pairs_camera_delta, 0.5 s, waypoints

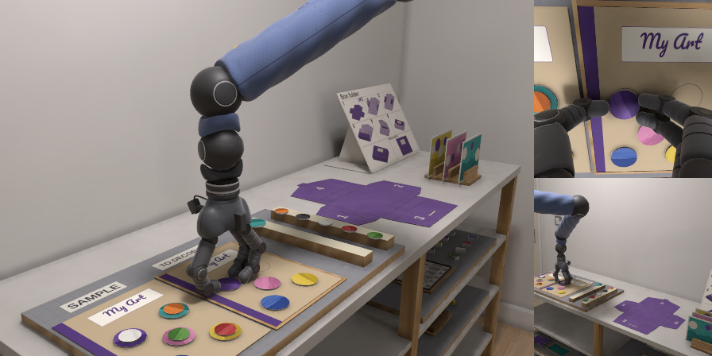R -76 200 996, 2 96 29, 66 -23 72, 40, tips 0 -31 159, 15 32 160, -15 31 160. Base. Camera 495, 0 -96 -28

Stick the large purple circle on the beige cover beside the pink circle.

position x=+0 y=+0 z=+0 grip=+6 thumb thumb_x=+0 thumb_y=-3 thumb_z=+0 index index_x=+0 index_y=+3 index_z=+0 middle middle_x=+0 middle_y=+3 middle_z=+0 | base forward=+0 left=+0 turn_left=+0.0
